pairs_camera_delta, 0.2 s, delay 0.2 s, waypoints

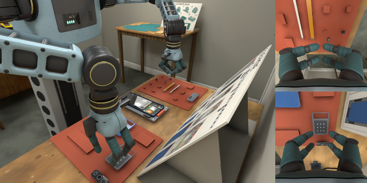R -66 145 424, 1 86 51, 75 33 -57, 39, tips 19 -28 131, 19 27 131, -19 27 131, -19 -28 131. L 166 -84 839, 5 85 52, -77 -30 56, 6, tips 19 11 109, 19 -11 109, -19 -11 109, -19 11 109. Base. Camera 405, -2 -86 -51

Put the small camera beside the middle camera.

R: position x=+0 y=+0 z=+0 grip=-1 thumb thumb_x=+0 thumb_y=+0 thumb_z=+0 index index_x=+0 index_y=+0 index_z=+0 middle middle_x=+0 middle_y=+0 middle_z=+0 ring ring_x=+0 ring_y=+0 ring_z=+0 | L: position x=+11 y=-3 z=+35 rotation rx=+0.9 ry=-0.7 rz=+0.2 grip=+1 index index_x=+0 index_y=-1 index_z=+0 middle middle_x=+0 middle_y=+0 middle_z=+0 ring ring_x=+0 ring_y=-1 ring_z=+0 | base forward=+1 left=+1 turn_left=+0.0
